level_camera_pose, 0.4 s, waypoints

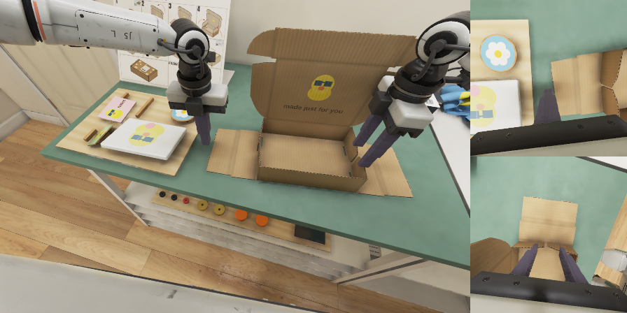R 315 386 313, 0 100 -2, -17 -1 -99, 56. L -81 419 384, 1 100 0, 99 -1 -14, 0. Base. Head 9 53. Camera 1234, 0 79 61, 100 0 0
R579597328500600498483499401056 L480605346501600500599499486000 B500500500 E500500

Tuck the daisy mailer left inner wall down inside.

R579601329500600500483500401056 L480607346500600500599500485000
